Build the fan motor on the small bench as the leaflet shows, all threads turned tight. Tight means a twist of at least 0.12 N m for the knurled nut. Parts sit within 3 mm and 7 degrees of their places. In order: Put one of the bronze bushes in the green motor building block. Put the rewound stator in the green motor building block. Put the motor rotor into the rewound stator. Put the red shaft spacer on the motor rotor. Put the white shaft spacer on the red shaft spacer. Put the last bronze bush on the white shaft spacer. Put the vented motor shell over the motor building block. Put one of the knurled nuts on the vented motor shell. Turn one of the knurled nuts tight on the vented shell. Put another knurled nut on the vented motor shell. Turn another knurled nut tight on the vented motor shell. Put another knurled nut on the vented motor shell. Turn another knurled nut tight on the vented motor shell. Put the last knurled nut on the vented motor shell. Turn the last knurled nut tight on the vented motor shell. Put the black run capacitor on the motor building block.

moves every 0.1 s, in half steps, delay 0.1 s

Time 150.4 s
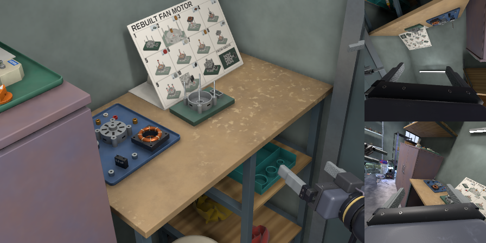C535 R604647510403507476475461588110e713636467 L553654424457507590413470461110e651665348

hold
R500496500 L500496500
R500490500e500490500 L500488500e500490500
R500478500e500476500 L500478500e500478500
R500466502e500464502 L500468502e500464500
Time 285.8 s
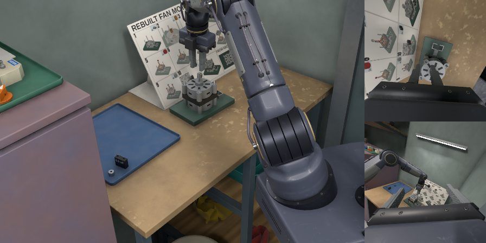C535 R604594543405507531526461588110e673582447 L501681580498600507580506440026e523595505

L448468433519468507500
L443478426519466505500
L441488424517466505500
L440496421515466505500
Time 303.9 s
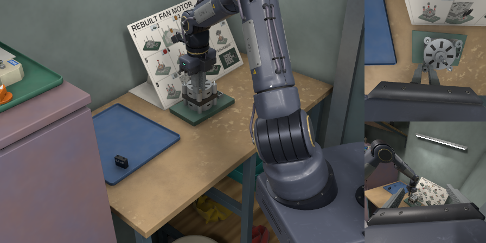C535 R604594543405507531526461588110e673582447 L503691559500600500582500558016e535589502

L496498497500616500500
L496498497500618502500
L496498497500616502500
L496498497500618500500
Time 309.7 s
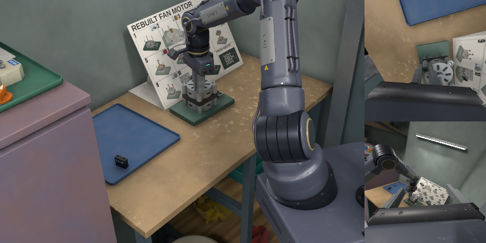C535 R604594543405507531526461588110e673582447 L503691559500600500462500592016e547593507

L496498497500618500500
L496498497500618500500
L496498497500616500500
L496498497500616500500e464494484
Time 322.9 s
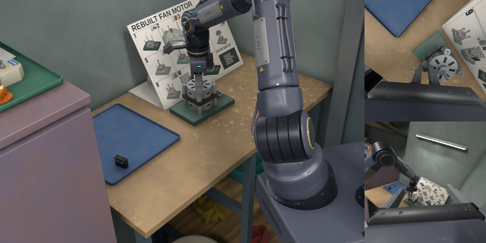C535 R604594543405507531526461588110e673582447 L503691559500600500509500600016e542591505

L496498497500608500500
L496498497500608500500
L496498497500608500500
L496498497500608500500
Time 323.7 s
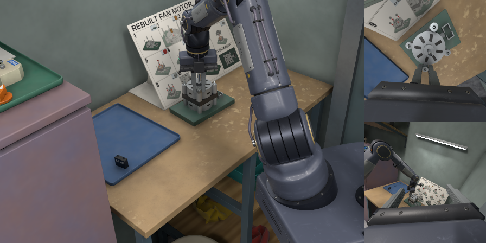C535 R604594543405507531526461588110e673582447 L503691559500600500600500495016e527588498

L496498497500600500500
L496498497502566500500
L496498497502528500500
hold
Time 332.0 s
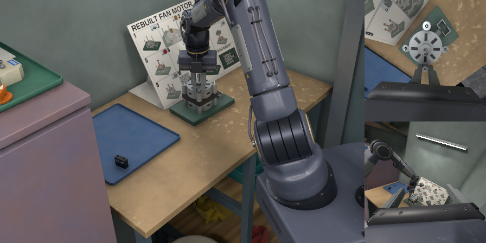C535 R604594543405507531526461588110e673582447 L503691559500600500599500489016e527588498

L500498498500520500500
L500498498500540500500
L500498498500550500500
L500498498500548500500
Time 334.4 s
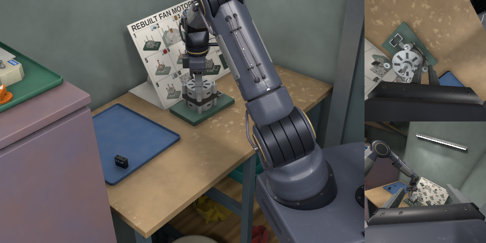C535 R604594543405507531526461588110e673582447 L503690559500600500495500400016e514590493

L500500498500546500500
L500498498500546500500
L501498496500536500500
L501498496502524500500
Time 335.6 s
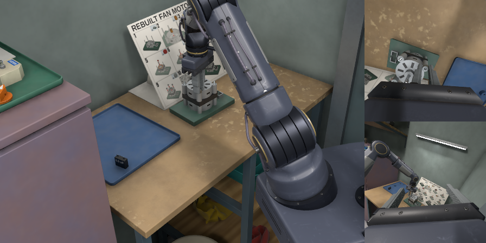C535 R604594543405507531526461588110e673582447 L503690559500600500446500416016e511591492

hold
L501500496500508500500
L501500496500516500500
L501500496500514500500
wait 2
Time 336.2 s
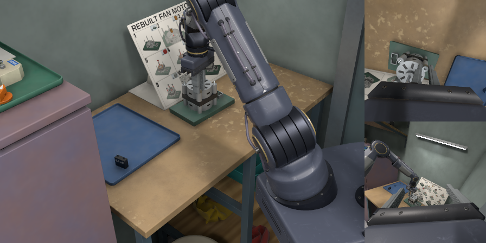C535 R604594543405507531526461588110e673582447 L503690559500600500440500420016e510592492

L500500498500512500500
L500500498500522500500
L500498498500524500500
L500498498500516500510
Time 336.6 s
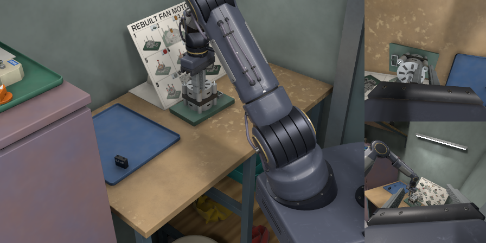C535 R604594543405507531526461588110e673582447 L503690559500600500435500424016e510592492

L500498498500508500509
L500498498500504500500
hold
hold
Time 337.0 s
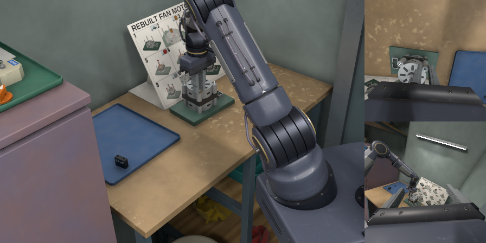C535 R604594543405507531526461588110e673582447 L503690559500600500429500429016e509592491

hold
L500500498500494500500
L500500498500456500500
L500498498500412500500
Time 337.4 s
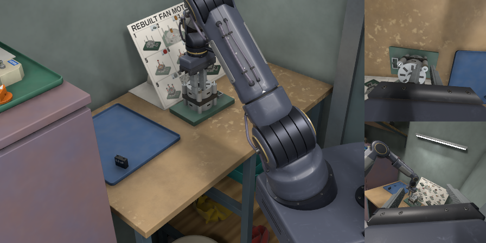C535 R604594543405507531526461588110e673582447 L503691559500600500430500429025e509592491

L500498498500390500500
L502498498500384500500e533490511
L502498498500384500500
L500498498500382500500
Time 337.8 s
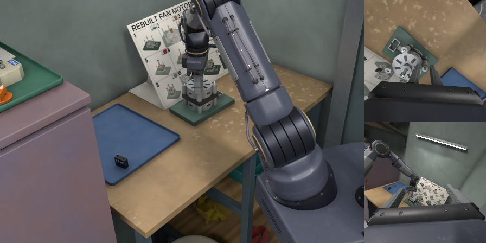C535 R604594543405507531526461588110e673582447 L503691559501600500491500400025e514590493

L498498498498382500500
L500496498498390500500
L498484500502426500500
L490472496504464501506
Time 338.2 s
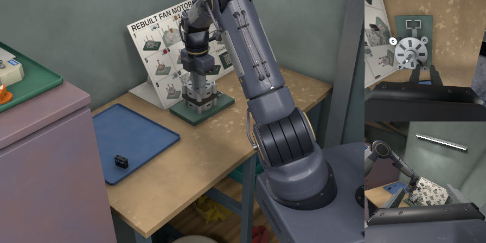C535 R604594543405507531526461588110e673582447 L503690559501600500566499425025e520589495

L469470493508478499500
L447478491512474498500
L431490491515468496500
L423496489516464499500
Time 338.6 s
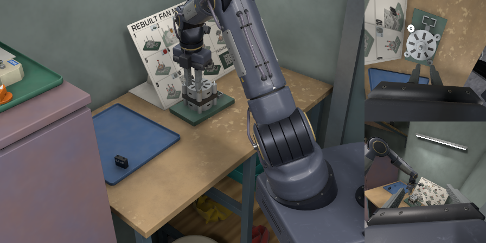C535 R604594543405507531526461588110e673582447 L497686558501600505582502443030e519587491

L425500488516464499500
L425502488516464499500
L423506487516464499500
L423508487516466501500
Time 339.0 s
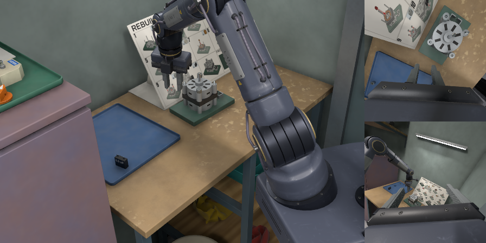C535 R604594543405507531526461588110e673582447 L481686556500599517594506467031e514587487

L423508487516466501500e483508495
L421508487516464499500
L421512487514462498500
L421514485514462500500
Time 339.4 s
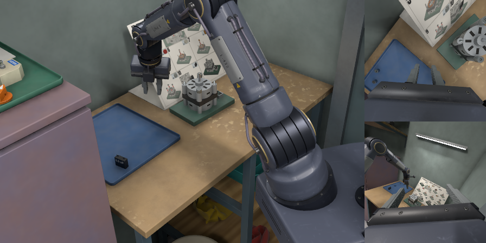C535 R604594543405507531526461588110e673582447 L465688554495596527599508492031e509589486

L423514486512464500500
L421516485512464500500
L421518485510464500500
L421520485510462500500
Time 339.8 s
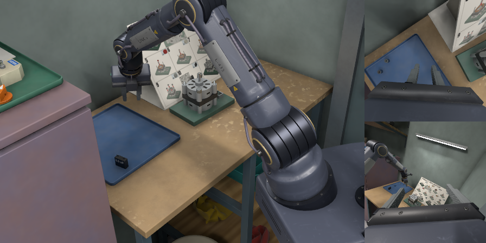C535 R604594543405507531526461588110e673582447 L448691551487593533598506519031e503593487

L419520485510460500500
L422520483508462499500
L420522483508462499500
L420522483506462499500
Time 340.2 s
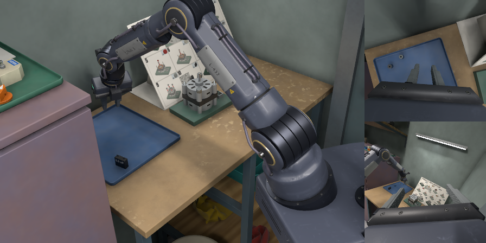C535 R604594543405507531526461588110e673582447 L432696549479591535589503545031e498599490

L422522483506462501500
L430520483504464501500
L447514487504472501500
L461510490502482500500
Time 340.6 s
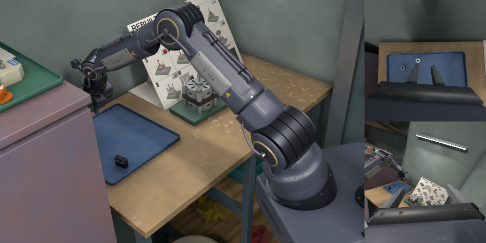C535 R604594543405507531526461588110e673582447 L416701546471590531574501567031e492608494

L481504495502490502500
hold
L502496498500500500500
hold
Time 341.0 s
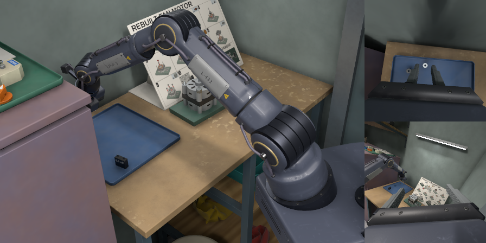C535 R604594543405507531526461588110e673582447 L410702544467590529568500574031e491612496

hold
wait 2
L504498501
hold
L504496499
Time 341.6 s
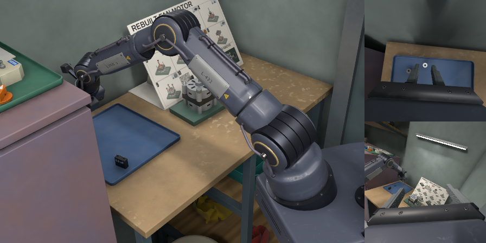C535 R604594543405507531526461588110e673582447 L410702544468590529568500573031e490612496

hold
hold
hold
L495510505
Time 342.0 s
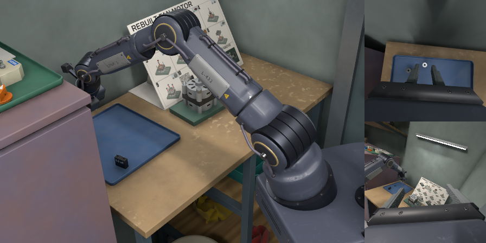C535 R604594543405507531526461588110e673582447 L411702544468590529568500573031e491611496

L488524510
L486540510500498500500
L489546506
L495540503
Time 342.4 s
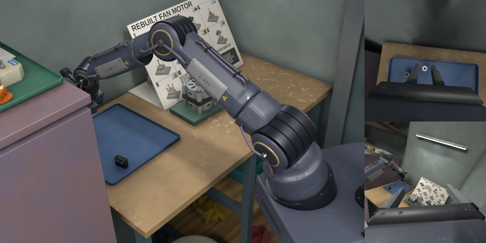C535 R604594543405507531526461588110e673582447 L408708546468590529567500574031e489616497

L500524500502500502500
L502512498
hold
hold
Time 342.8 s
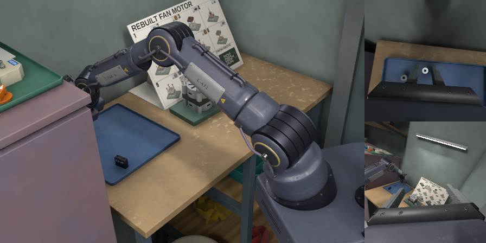C535 R604594543405507531526461588110e673582447 L408713547467590529567500574031e487620498

L502496498500500500478
hold
hold
hold
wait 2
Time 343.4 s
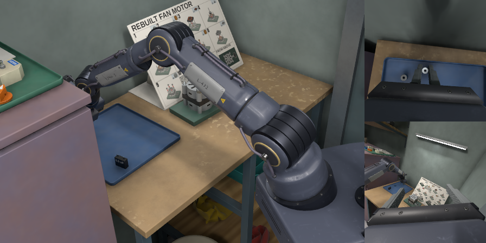C535 R604594543405507531526461588110e673582447 L408713547467590529567500574016e487620498

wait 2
L506480499
L514462502500504500500
L542448513500508500500e532454503
L573450522500510500500
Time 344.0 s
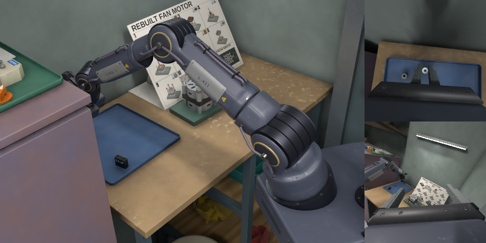C535 R604594543405507531526461588110e673582447 L409709547468590530569500573016e488618498

L596456530500510500500
L606462531500512500500
L604466531500512500500
L606464531500512500500
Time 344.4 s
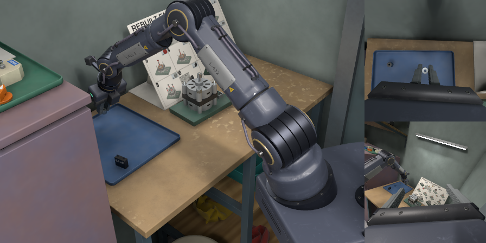C535 R604594543405507531526461588110e673582447 L429700553470590533574500567016e499605498

L606462531498512500500
L606460531498514498500
L604458531500514498500
L602458531500512500500
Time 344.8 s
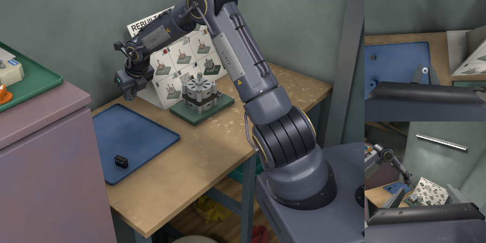C535 R604594543405507531526461588110e673582447 L450693560473590535580500560016e511595497

L604458531500512500500
L606458533500512500500
L604462531500512500500
L602466531500512500500e560480494
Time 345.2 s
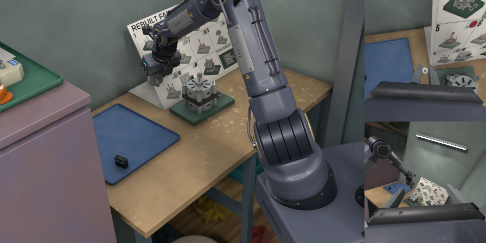C535 R604594543405507531526461588110e673582447 L472684567476590537585501553016e523587495

L591478527500512498500e551486498
L575490522500510498500e540494502
L547510512500506500500e519500507
L522522504
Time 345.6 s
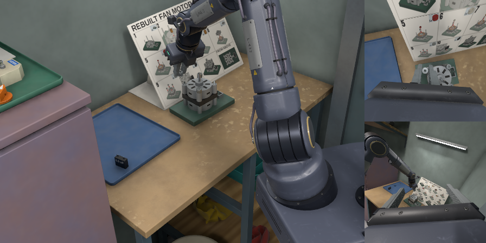C535 R604594543405507531526461588110e673582447 L489681572480590539589500546016e534584494

L504520499
L500508498
hold
hold
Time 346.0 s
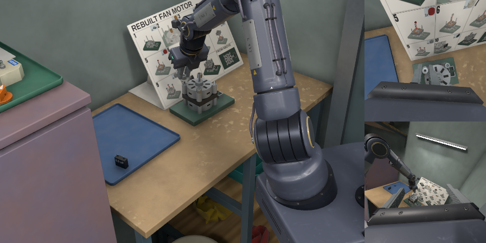C535 R604594543405507531526461588110e673582447 L490684573479590539589500546016e535585496

hold
hold
L498500498
hold
L498498498
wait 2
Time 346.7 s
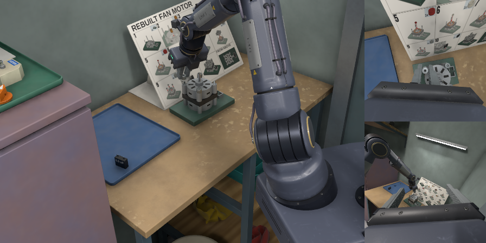C535 R604594543405507531526461588110e673582447 L490684573479590539589500546016e534585496

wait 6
L502500500
L504502501
L502506500
L500508498
L500508498
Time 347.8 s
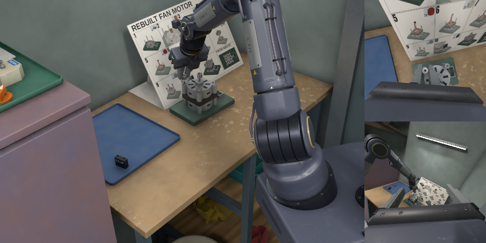C535 R604594543405507531526461588110e673582447 L490685573479590539589500546016e534585496

L500508498
L500510498
L501510496
L500510498
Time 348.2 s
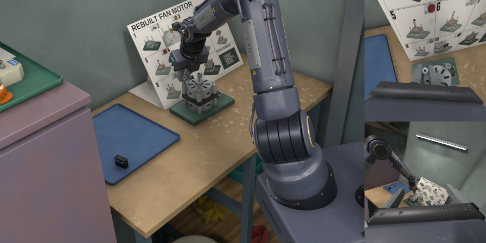C535 R604594543405507531526461588110e673582447 L490687573479590539589500546016e534586497

L500510498
L500510498
L500508498
L500498498
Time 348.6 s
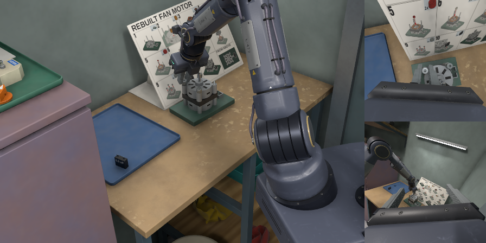C535 R604594543405507531526461588110e673582447 L490689573479590539589500546016e534587498

hold
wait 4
L500498498500500500510
L500498498500500500509
hold
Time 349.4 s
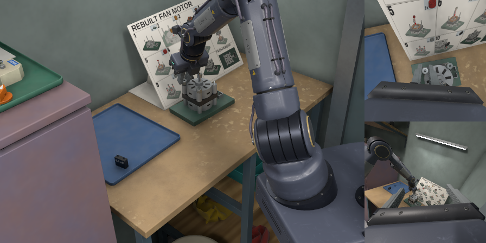C535 R604594543405507531526461588110e673582447 L490689573479590539589500546016e533587498

hold
hold
L500500498491500494500
L503500496480500489500
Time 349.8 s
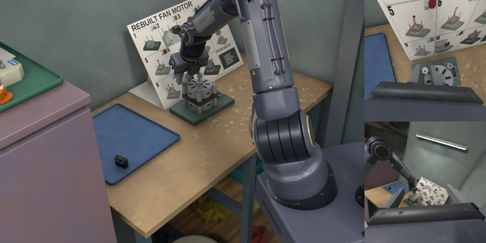C535 R604594543405507531526461588110e673582447 L490689573479590539589500546025e534587498

L503502494474500486500
L503502494472500485500
L501500494472500485500
L501500494472500485500
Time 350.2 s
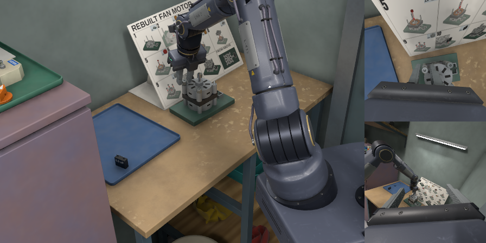C535 R604594543405507531526461588110e673582447 L491690573488596524589500546025e532590503

L503502494472500485500
L503502494472498483500
L501502496482468487500
L501500496493428495500
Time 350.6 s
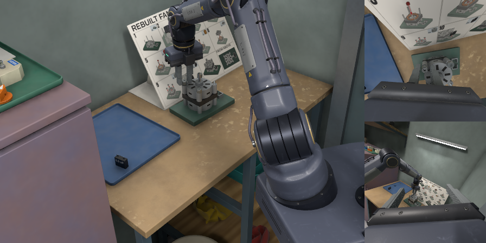C535 R604594543405507531526461588110e673582447 L491690572498600504589500547025e529597510

L503498496498404500500
L502498498500396500500
L500500498500396500500e529512519
L500498498500396500500
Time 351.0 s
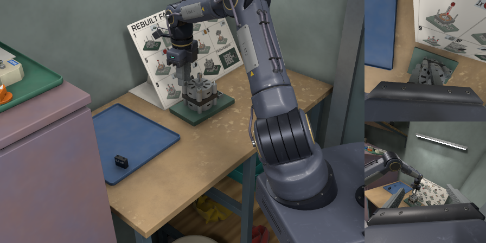C535 R604594543405507531526461588110e673582447 L491690572500600500547500589025e533600513

L500498498500396500500
L498498498500396500500
L498500498500396500500
L500498498500394502500
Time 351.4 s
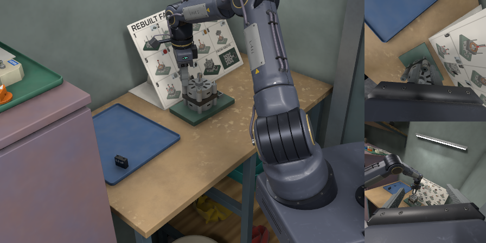C535 R604594543405507531526461588110e673582447 L491690572501600500475500597025e538602516

L500498498500396502500e530520517
L500498498500394500500
L500500498500394500500
L500498498500398500487
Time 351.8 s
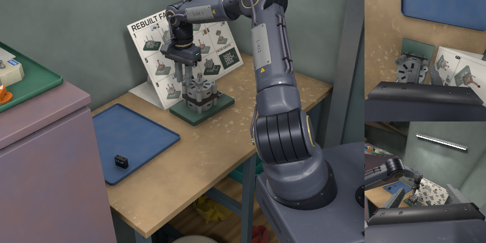C535 R604594543405507531526461588110e673582447 L491690572500600500416500554025e544606519

L500500498500398500500
L500498498500400500500e522522516
L500500498500428500500
hold
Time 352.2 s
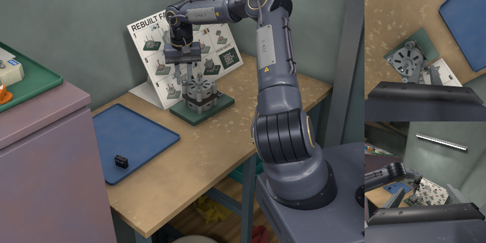C535 R604594543405507531526461588110e673582447 L491690572501600500401501484017e547610522

L500498498500498500500
L500498498500508500494
L500498498500542500500
L500498498500582500500
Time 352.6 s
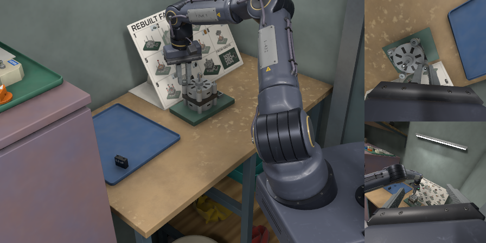C535 R604594543405507531526461588110e673582447 L491690572500600500404500473016e548610523

L500498498500608500500
L500498498502614500500
L498498498502614500500
L498498498500614500500e478486486
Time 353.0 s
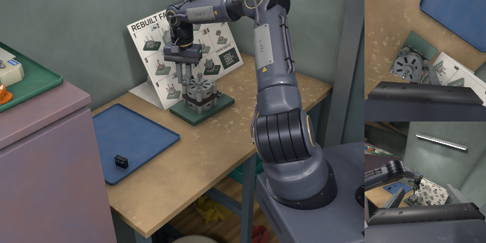C535 R604594543405507531526461588110e673582447 L491690572500600500408500540016e544606520

L498498498500616500500
L498498500500614500500
L498498500500616500500
L496498499502618498500
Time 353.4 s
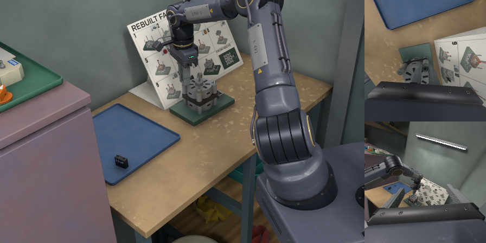C535 R604594543405507531526461588110e673582447 L492690571500600499465501594016e539603517

L496498501502616498500e472490487
L496498501502616500500
L496498501502616502500
L498498502502614500500
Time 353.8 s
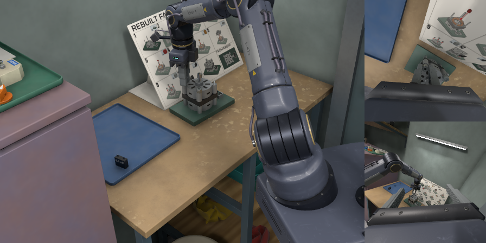C535 R604594543405507531526461588110e673582447 L492690571501600499546500589016e534600514

L497498504502614500500
L497498504502614500500
L497498504502616500500
L499498504502618498500
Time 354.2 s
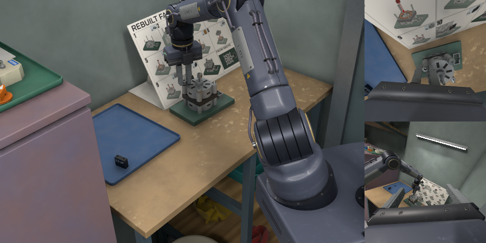C535 R604594542405507531526461588110e673582447 L491690571500600499596500528016e527599510

L499498504502616498500e476498488
L500498502502616498500
L500498502502616500500
L500498502502616500500
